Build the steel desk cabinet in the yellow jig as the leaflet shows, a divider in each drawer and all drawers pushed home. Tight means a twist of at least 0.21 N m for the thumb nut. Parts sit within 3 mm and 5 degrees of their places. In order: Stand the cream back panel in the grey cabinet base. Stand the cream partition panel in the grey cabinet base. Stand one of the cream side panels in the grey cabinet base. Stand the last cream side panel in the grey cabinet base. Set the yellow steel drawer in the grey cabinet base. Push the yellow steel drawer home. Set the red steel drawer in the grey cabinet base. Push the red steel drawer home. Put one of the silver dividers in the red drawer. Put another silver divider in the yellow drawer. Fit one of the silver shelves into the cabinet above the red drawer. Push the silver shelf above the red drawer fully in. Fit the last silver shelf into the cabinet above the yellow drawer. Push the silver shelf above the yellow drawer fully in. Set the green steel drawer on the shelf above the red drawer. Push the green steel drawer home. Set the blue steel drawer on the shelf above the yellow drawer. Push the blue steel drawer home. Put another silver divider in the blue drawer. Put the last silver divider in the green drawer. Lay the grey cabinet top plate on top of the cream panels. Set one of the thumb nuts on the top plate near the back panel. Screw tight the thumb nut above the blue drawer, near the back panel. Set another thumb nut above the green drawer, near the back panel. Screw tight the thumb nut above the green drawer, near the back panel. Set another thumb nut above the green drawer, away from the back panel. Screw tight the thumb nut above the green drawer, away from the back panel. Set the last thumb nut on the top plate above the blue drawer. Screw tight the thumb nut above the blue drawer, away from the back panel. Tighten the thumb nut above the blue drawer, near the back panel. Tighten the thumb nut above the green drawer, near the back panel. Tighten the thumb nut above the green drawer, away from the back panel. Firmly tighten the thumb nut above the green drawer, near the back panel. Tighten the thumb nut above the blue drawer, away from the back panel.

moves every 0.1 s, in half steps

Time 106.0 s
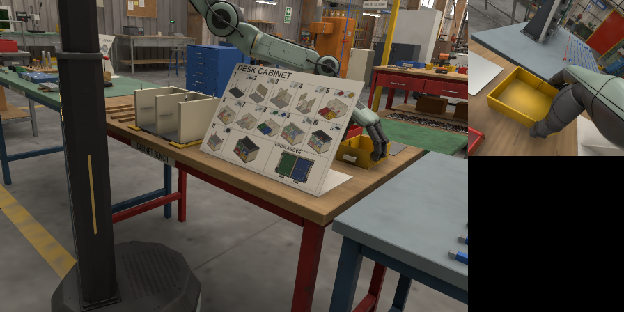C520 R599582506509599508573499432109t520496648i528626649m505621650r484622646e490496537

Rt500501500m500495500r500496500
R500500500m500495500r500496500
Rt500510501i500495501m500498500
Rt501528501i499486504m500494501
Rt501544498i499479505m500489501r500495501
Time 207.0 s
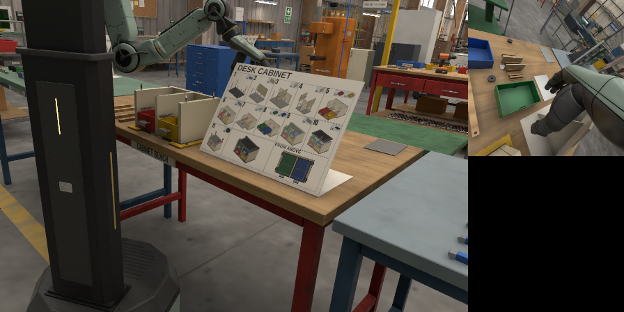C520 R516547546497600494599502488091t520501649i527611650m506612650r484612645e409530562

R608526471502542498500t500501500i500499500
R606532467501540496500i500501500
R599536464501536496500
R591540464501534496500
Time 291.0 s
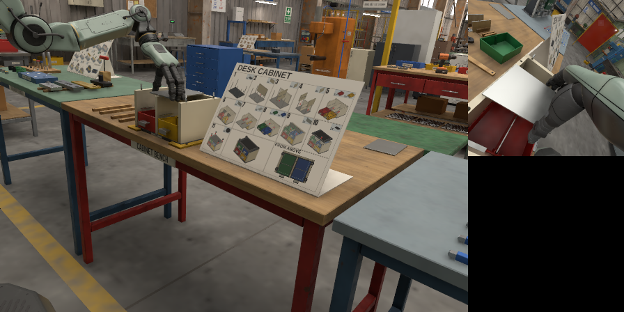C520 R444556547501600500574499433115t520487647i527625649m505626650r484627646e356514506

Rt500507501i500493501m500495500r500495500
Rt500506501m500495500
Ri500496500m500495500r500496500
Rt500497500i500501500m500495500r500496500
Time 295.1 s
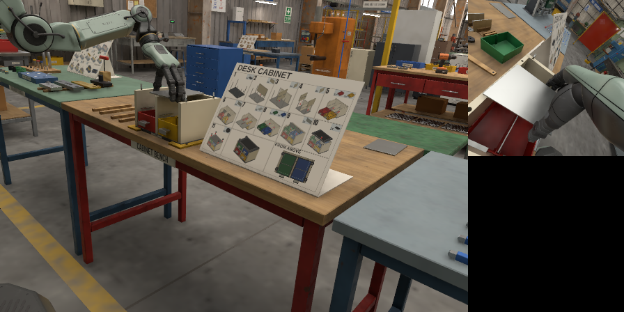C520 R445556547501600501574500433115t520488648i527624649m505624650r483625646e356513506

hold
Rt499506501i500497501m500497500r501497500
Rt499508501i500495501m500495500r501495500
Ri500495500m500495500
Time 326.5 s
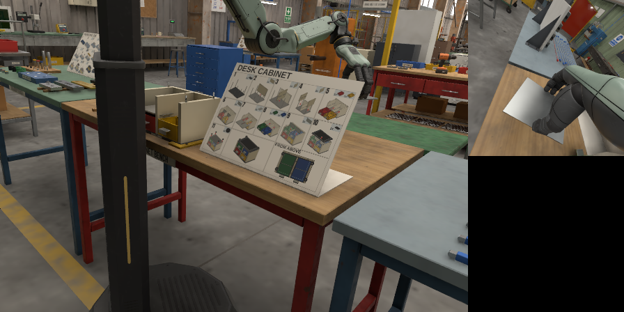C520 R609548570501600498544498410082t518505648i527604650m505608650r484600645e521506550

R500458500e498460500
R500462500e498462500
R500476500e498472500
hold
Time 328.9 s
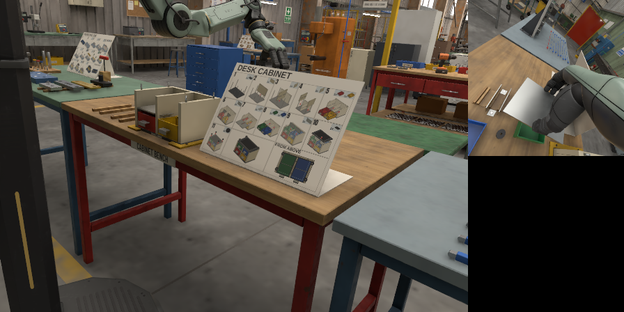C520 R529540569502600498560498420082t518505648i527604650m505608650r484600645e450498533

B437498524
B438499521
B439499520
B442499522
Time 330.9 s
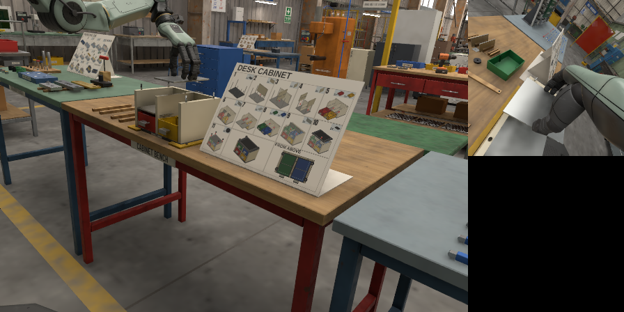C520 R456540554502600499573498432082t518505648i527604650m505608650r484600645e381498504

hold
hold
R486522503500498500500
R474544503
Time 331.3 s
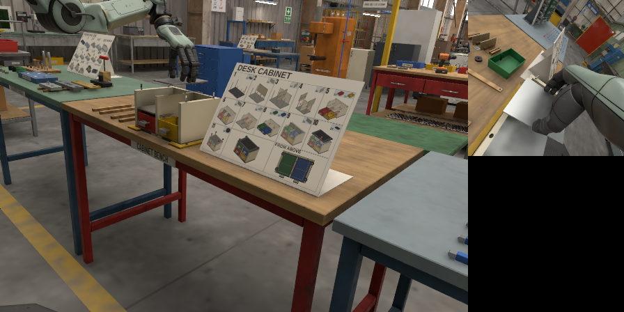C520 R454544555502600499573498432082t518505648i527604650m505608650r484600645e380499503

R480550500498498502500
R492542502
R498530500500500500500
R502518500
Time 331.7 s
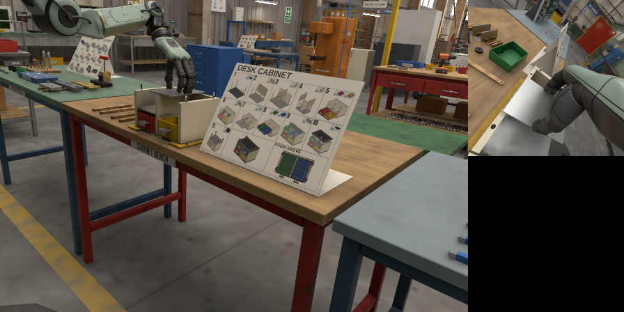C520 R453552555501600498574498432082t518505648i527604650m505608650r484600645e379501502

hold
hold
R498500500
hold
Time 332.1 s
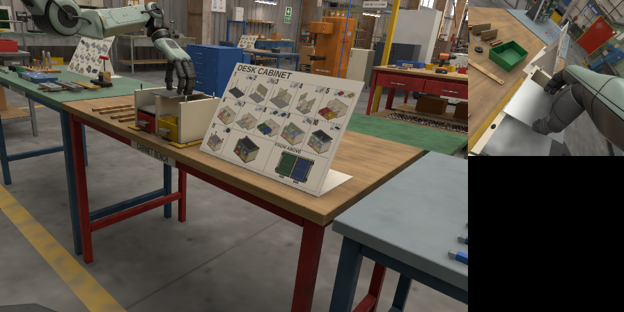C520 R453553555501600498574498432082t518505648i527604650m505608650r484600645e379501502

hold
hold
Rt502526499i500487500m500494500r500502500
Rt501508503i500500503m500503501r500512501
Rt501488501i500512502m500513501r500521501
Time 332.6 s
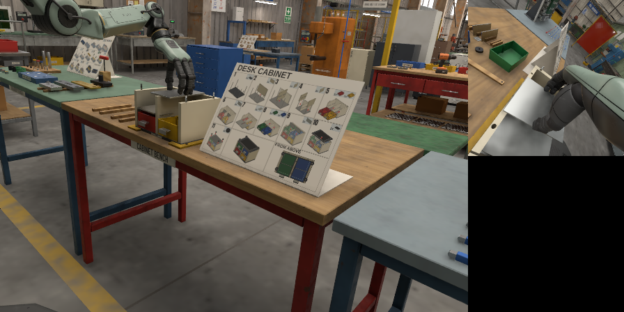C520 R453552555501600499574498433081t518508650i527605652m505610651r484608646e379501502

Rt501482499i500516499m500516499r500518499
Rt501477495i500517496m500513499r500513499
Rt501484495i500510497r500507499
Rt501489497i500508498
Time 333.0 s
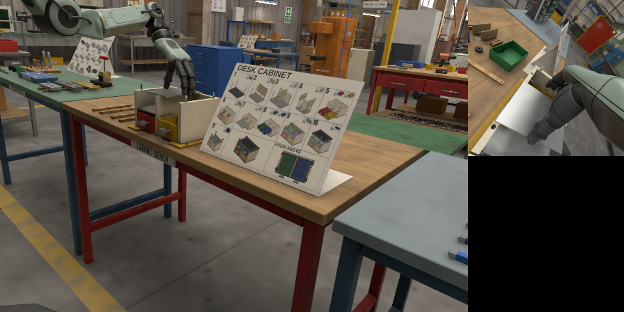C520 R453553555501600498574498432115t520483646i527623650m505626650r484626645e379501502

Rt500497499
Rt500504502
Rt500506502
hold
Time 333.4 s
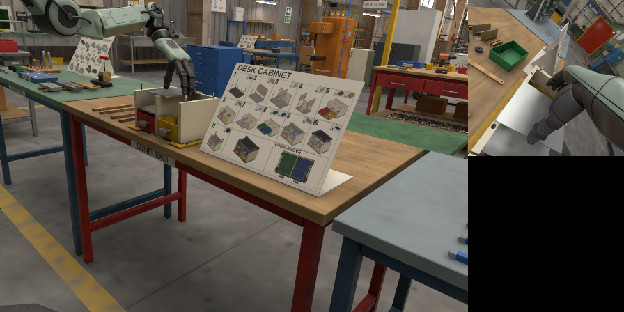C520 R453553555501600498574498432115t520486647i527625649m505626650r484626645e378501502

Rt500502501
hold
hold
R498500498
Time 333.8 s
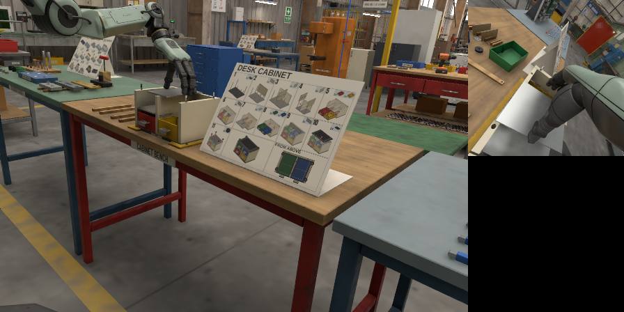C520 R453552555501600498574498432115t520487647i527625649m505626650r484626645e379501502

R486506492t499501500
R473510485502498500500
R464512483
R464512483502498502500
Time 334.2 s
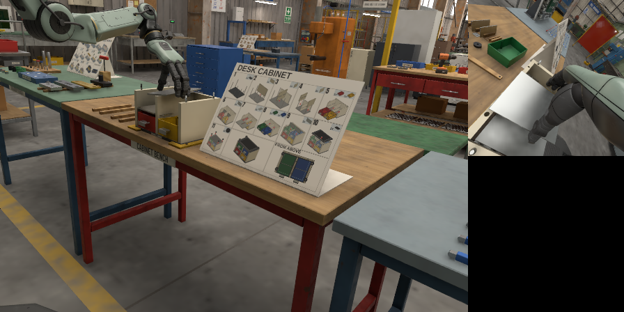C520 R446554552501600500574499433115t519487647i527625649m505626650r484626645e375505498

R471512485
R477510488
R487506494t501500500
hold
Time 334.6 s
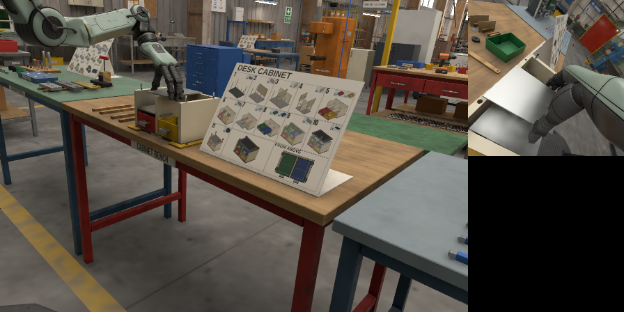C520 R442556550501600500575500434115t519487647i527625649m505626650r484626645e371508494

hold
Rt500503501i500496501m500498500r500498500
Rt500506501i500492501m500495500r500495500
Rm500495500r500495500
Ri500495500m500495500r500495500
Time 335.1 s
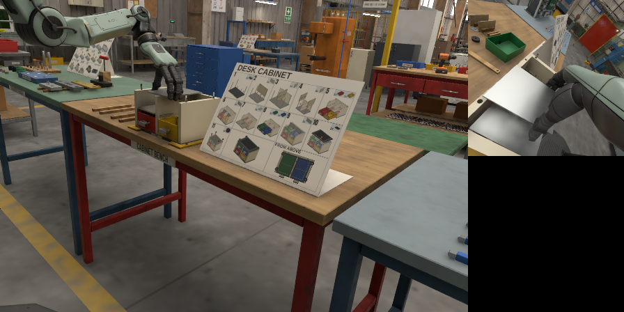C520 R442556550501600500575500434110t520491648i527618650m505622650r484622645e371508494

Rt500498500i500501500m500495500r500494500
Ri500501500m500495500r500494500
Rm500495500r500494500
Rm500495500r500501500
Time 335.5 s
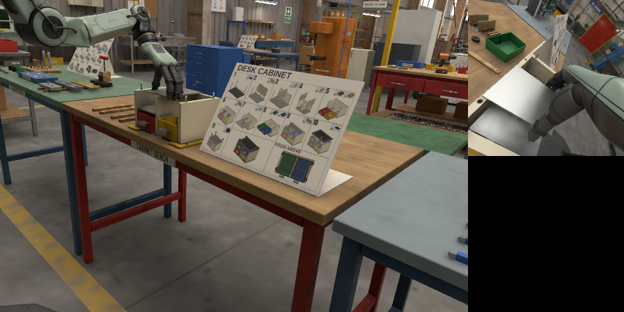C520 R442556550501600500575500434109t520489648i527619650m505616650r484615645e371508494

Rm500495500r500502500
Rt500507502i500497501m500499500r500499500
Rt500519504i500491502m500497500
Rt500529504i500486502m500494500r500496501
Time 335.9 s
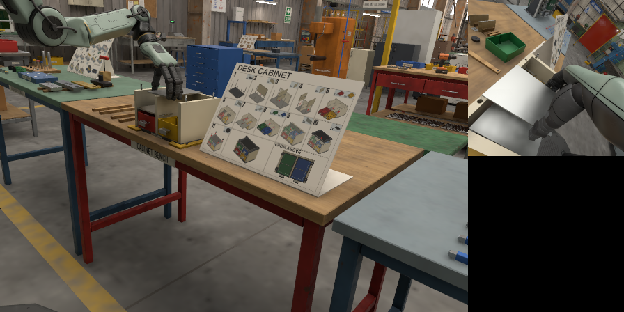C520 R442556550501600500575500434104t520492649i527616651m505615650r484615645e371508495

Rt500529503i500486501m500490500r500495501
R500500498t500527503
Rm500489500
R500500500
Rt499527503
R500498500
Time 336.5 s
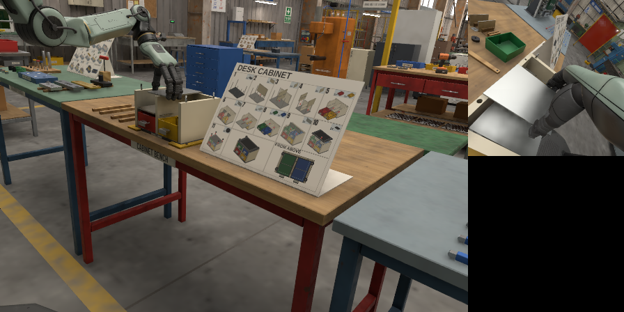C520 R442556550501600500575500434102t521494649i527615650m505614650r484614646e371508494

R500492500
R500482500
R500474500
R500472500t498527503m501490500
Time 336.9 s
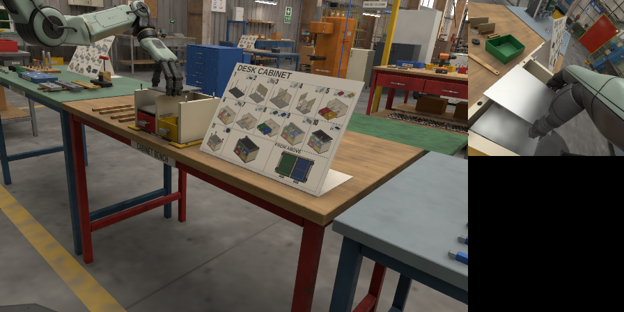C520 R442552550501600500575500434102t521494649i527615650m505614650r484614646e371508495

R500482500
hold
hold
hold
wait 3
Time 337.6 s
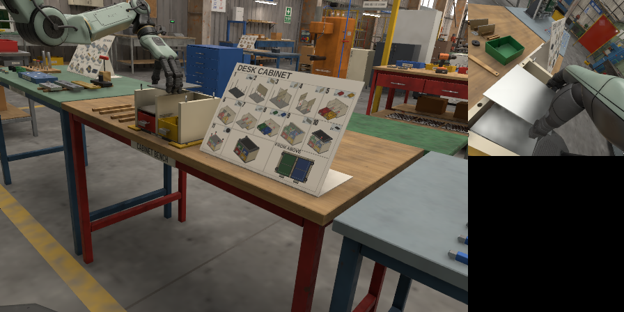C520 R442551550501600500575500434102t520494649i527615650m505614650r484614646e371507495

R496496491502500500500
R492494481504498499500
R487494466506498499500
R481492455506500497500
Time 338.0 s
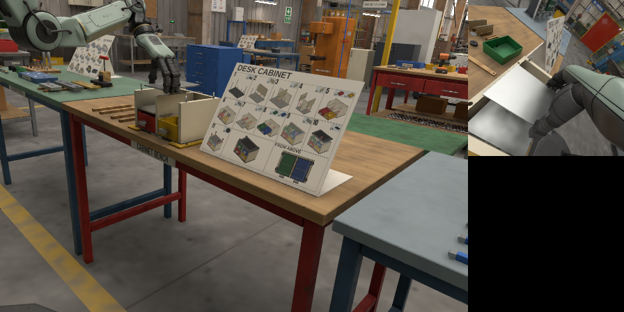C520 R440550545501600503575501434102t520494649i527615650m505614650r484614646e369510490

R475492444506498497500
R473492436508498498500
R471494434506498499500
R471496434504498499500
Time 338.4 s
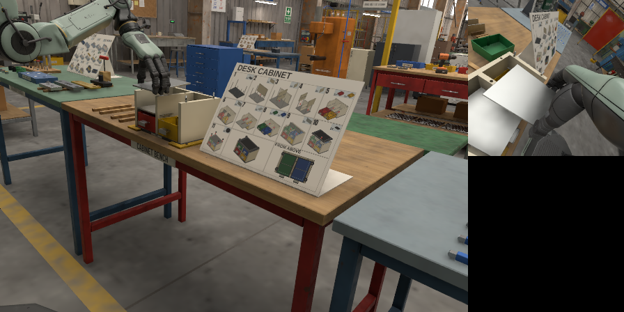C520 R434548531503600508577503436102t520494649i527615650m505614650r484614646e361517477

R471500434504498499500
R471502436504498499500
R473508436502498500500
R473512436498498500500
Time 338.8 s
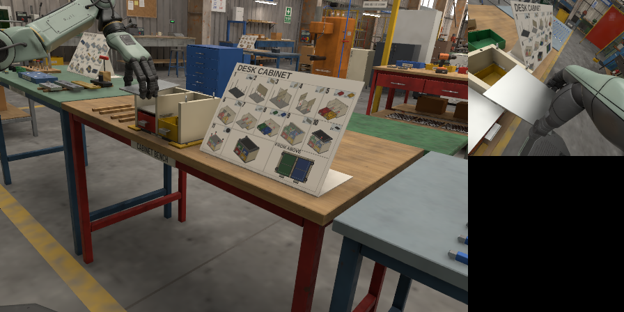C520 R427549517503599511578504437102t520494649i527615650m505614650r484614646e353521463

R476518438496498501500t498526503i499486502
R478524439496498501500
R483534444493498503500
R488544451491498504500
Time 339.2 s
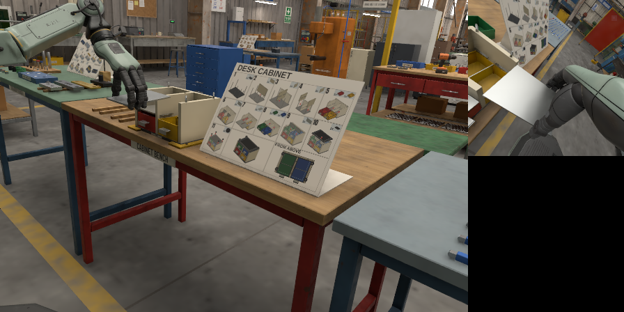C520 R423556504501600507579503439102t519493649i527614651m505614650r484614646e345522451

R500554469489498504500
R509560486489498504500
R517548503
R516532511
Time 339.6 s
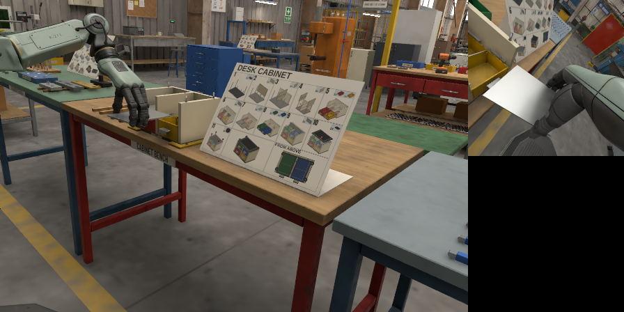C520 R425567501499600501580502440102t519493649i527614651m505614650r484614646e344522450

R513520512
R508512509
R505504505t500526503m500490500
hold
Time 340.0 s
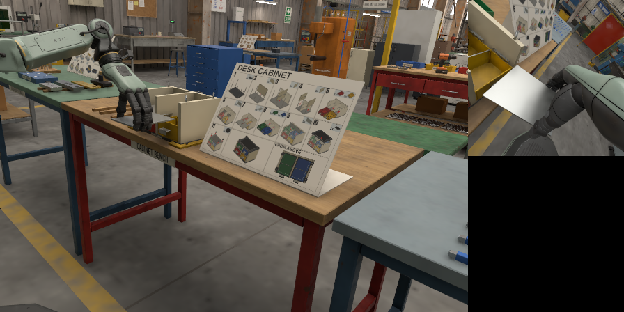C520 R427570503499600501580502439102t519493649i527614651m505614650r484614646e345522452

hold
hold
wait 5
R500500498
hold
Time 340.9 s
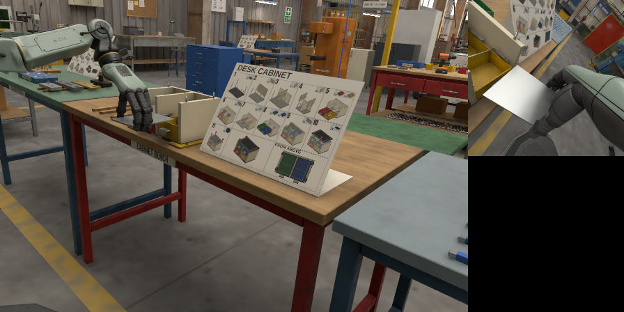C520 R427570503499600501580502439102t519493649i527614651m505614650r484614646e345522452

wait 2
R500500502
R503500504
R505500505
R505502507502502498500
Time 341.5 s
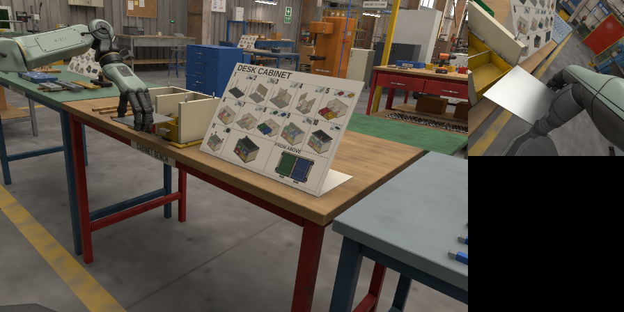C520 R427570503499600501580501439102t519493649i527614651m505614650r484614646e346522453

R505502507
R505500507
R507498505
R508498498
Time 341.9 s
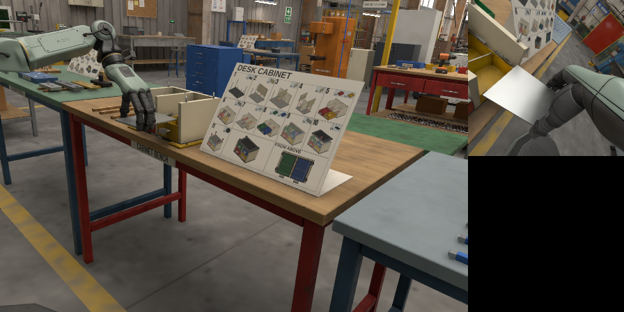C520 R429570505500600502579501439102t519493649i527614651m505614650r484614646e347522454

R508498498
R506500501
R503500504
R503498506500502500500
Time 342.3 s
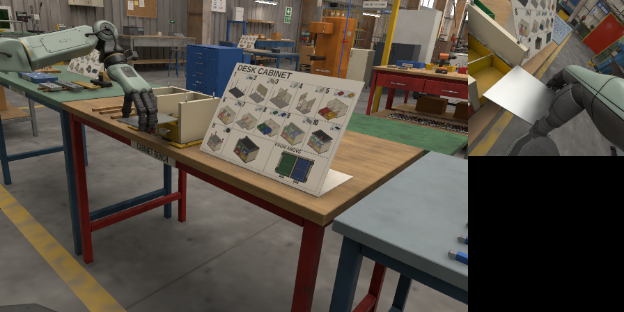C520 R430570505500600502579501439102t519493649i527614651m505614650r484614646e347522454

R501498506
R501500506500502500500
R499500506500504500500
R499498506
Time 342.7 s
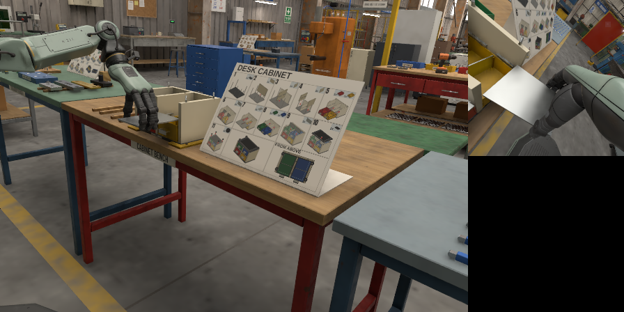C520 R430570506500600502578501437102t519493649i527614651m505614650r484614646e349522456

R501498504502502500500
R500500502
hold
hold
Rt500525503i500486501
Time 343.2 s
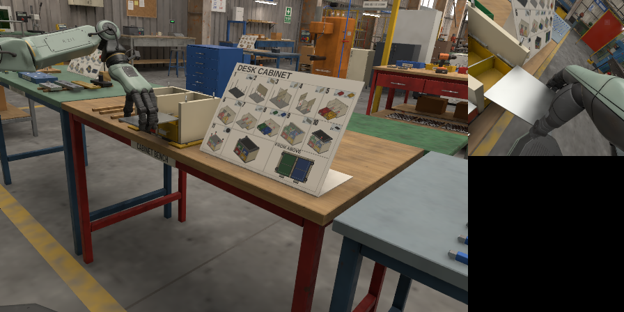C520 R430570507500600502577502436102t519493649i527614651m505614650r484614646e349522456

R506498509500502500500
R516498528500506500500
R526500540500506500500
R533502543500504500500
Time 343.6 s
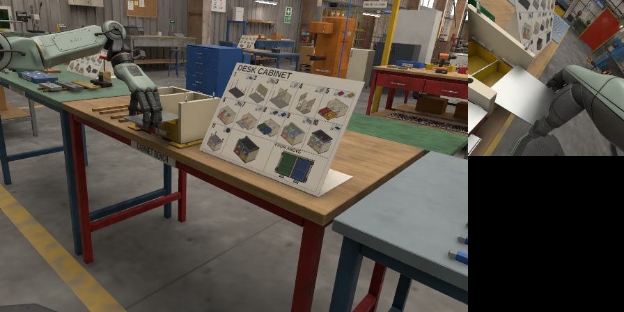C520 R434570512500600502575502434102t520493649i527614651m505614650r484614646e353521462

R537502544
R539502541
R536502538
R529504531
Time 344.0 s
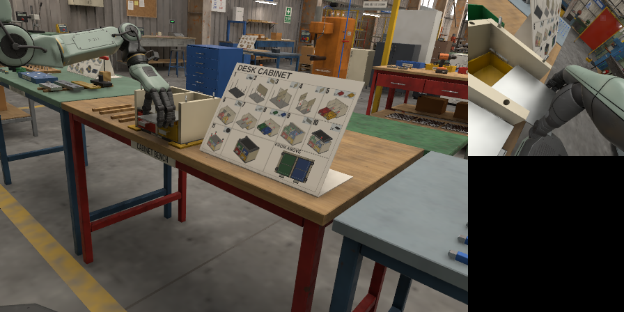C520 R442571521499600502574502433102t520493649i527614651m505614650r484614646e361518471

R518504521
R508502509
hold
hold
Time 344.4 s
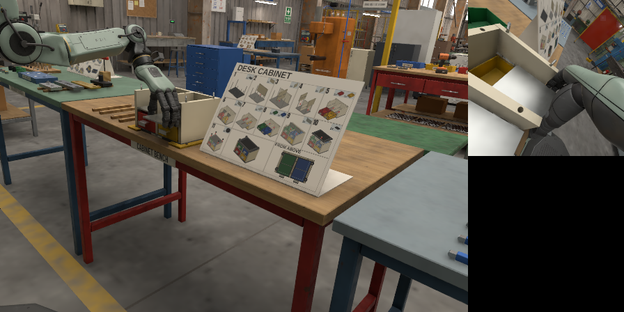C520 R444572524500600502574502433102t520493649i527614651m505614650r484614646e364517474

hold
hold
Rt499512502i500493501m500495500r500498500
R500500500t500499500i500499500m500499500r500500501
